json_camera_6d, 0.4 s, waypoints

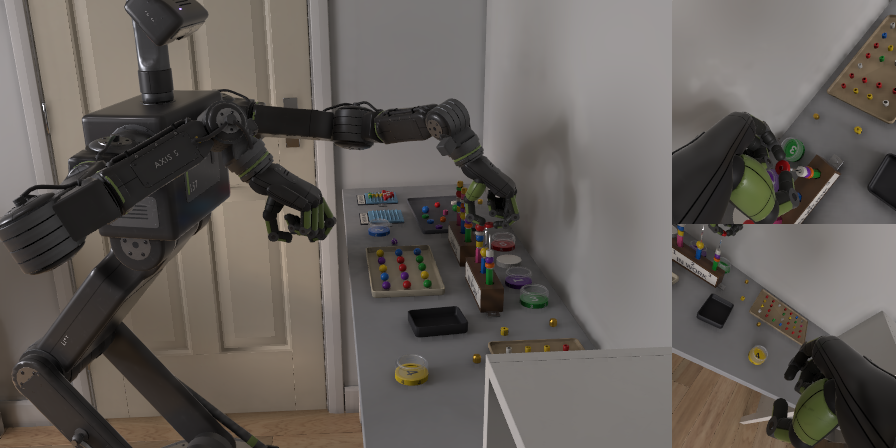R -56 33 1172, 4 94 34, 99 -1 -10, 13, tips 17 27 106, 18 67 107, 7 44 74, -10 40 66, -21 39 60. L 293 9 1424, -6 94 34, -95 -16 28, 6, tips 17 -31 106, 18 -60 107, 7 -44 71, -10 -40 63, -21 -39 57. Base. Camera 660, -4 -94 -34
{"right": {"position": [-0.056, 0.033, 1.172], "rotation": [0.090, -0.345, 0.934, 0.995, -0.010, -0.099], "gripper": 0.013, "thumb": [0.017, 0.027, 0.106], "index": [0.018, 0.067, 0.107], "middle": [0.007, 0.044, 0.074], "ring": [-0.010, 0.040, 0.066], "little": [-0.021, 0.039, 0.060]}, "left": {"position": [0.293, 0.009, 1.424], "rotation": [-0.315, 0.307, -0.898, -0.947, -0.158, 0.279], "gripper": 0.006, "thumb": [0.017, -0.031, 0.106], "index": [0.018, -0.060, 0.107], "middle": [0.007, -0.044, 0.071], "ring": [-0.010, -0.040, 0.063], "little": [-0.021, -0.039, 0.057]}, "base": [0.000, 0.000, 0.000]}

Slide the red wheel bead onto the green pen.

{"right": {"position": [-0.056, 0.033, 1.172], "rotation": [0.090, -0.344, 0.935, 0.995, -0.011, -0.100], "gripper": 0.013, "thumb": [0.017, 0.027, 0.106], "index": [0.018, 0.067, 0.107], "middle": [0.007, 0.044, 0.074], "ring": [-0.010, 0.041, 0.065], "little": [-0.021, 0.039, 0.060]}, "left": {"position": [0.293, 0.020, 1.428], "rotation": [-0.323, 0.292, -0.900, -0.945, -0.157, 0.288], "gripper": 0.005, "thumb": [0.017, -0.032, 0.105], "index": [0.018, -0.059, 0.107], "middle": [0.007, -0.044, 0.071], "ring": [-0.010, -0.041, 0.064], "little": [-0.021, -0.039, 0.057]}, "base": [0.000, 0.000, 0.000]}
